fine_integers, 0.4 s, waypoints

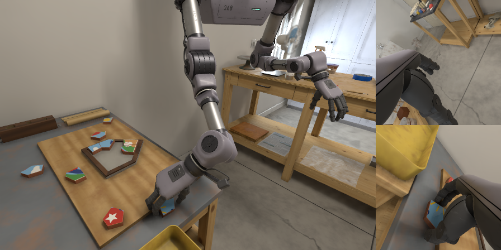R 512 -385 22, -25 -15 -96, 28 -96 8, 59, tips 15 9 125, 24 84 125, 5 84 125, -11 40 66, -27 37 59. L 306 321 161, -2 19 -98, -100 -2 1, 96, tips 15 12 123, 26 -105 124, 5 -106 125, -16 -106 122, -40 -102 103. Base. Camera 909 -443 485, -86 24 -46, 25 97 3
51168,-38548,2240,29676,4057,-4042,5944,1477,948,12455,2385,8377,12519,500,8405,12510,-1131,4019,6605,-2702,3749,5924,30608,32090,16080,-21492,21025,2202,9600,1503,1199,12308,2592,-10543,12443,500,-10620,12530,-1612,-10634,12168,-3972,-10202,10318,0,0,0

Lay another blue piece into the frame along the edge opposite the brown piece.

51160,-38559,2233,29683,4058,-4046,3744,1482,2211,12457,2266,7085,12521,500,7216,12515,-1141,4020,6553,-2737,3785,5884,30612,32090,16085,-21492,21026,2202,9600,1500,1196,12309,2592,-10541,12444,500,-10618,12530,-1612,-10634,12168,-3972,-10201,10319,-1,-13,0
